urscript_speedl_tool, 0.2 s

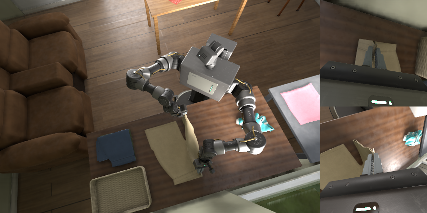R 104 1113 366, 48 87 10, 85 -49 18, 4. L 193 1214 -29, -10 84 -53, -96 -22 -16, 8. Base. Camera 1367, -6 93 35, 100 7 0

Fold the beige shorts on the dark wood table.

speedl(in_tool([-0.038, 0.035, 0.024, 0.00, 0.06, -0.13]), a=5) # right
rq_move(255) # right
speedl(in_tool([0.039, -0.108, -0.006, 0.04, 0.03, -0.12]), a=5) # left
rq_move(244) # left
set_base([0.003, 0.000, -0.14])
